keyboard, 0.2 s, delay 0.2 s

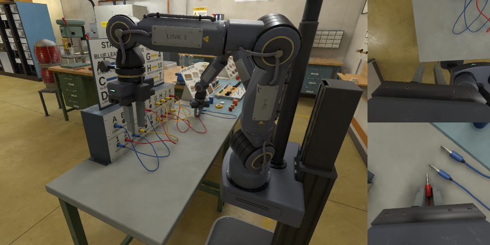R 94 528 1245, -8 96 27, 96 0 27, 19. L -125 234 480, 0 100 0, 57 0 82, 26. Base. Camera 544, 0 43 90, 100 -1 0

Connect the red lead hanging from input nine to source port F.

R> d4 r5 s2 x18
